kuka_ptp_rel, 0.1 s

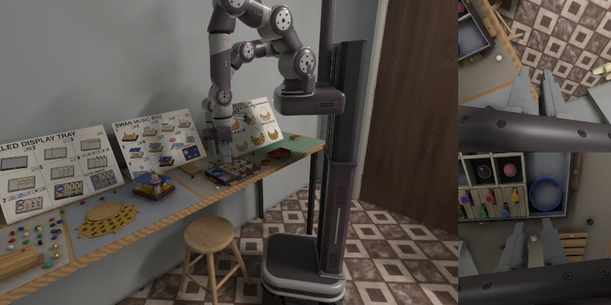R joints -42 60 24 61 0 34 73, 418 136 105, 0 0 -100, 51 86 0, 23. L joints 35 35 21 120 1 5 -18, 304 361 173, -1 -1 -100, -31 95 -1, 17. Torso joints 901. Base. Camera 97 1113 497, 24 -90 -36, -97 -22 -7

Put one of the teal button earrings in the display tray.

R: PTP_REL {A1 1.61, A2 -4.07, A3 0.76, A4 3.22, A5 0.10, A6 0.32, A7 -4.51}
R: GRIP(25.7)
L: PTP_REL {A1 0.03, A2 0.02, A3 -0.01, A4 -0.03, A5 0.04, A6 0.03, A7 -0.07}
